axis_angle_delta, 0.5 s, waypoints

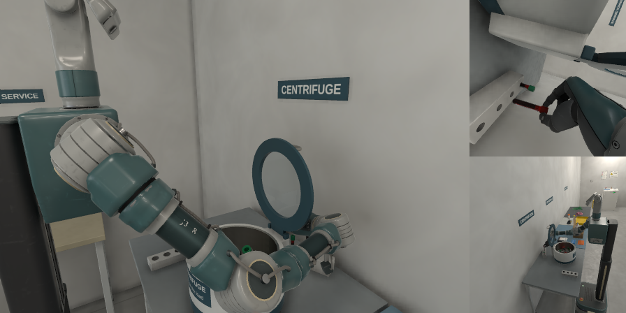R 654 -56 141, 72 51 -47, -59 81 -1, 4, tips 15 32 124, 17 58 126, 7 45 63, -10 42 56, -22 42 51. Base. Camera 60 -653 605, 46 85 -25, 87 -48 -3

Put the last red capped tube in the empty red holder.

position: -2.0 -11.3 5.4; rotation: 0.76 0.01 0.65 0.2; gripper: 0.0; thumb: 0.1 1.4 -0.4; index: 0.1 -1.4 -0.5; middle: 0.0 -0.1 0.0; ring: 0.0 0.0 0.0; little: 0.0 0.0 0.0
base: 0.0 0.0 0.0
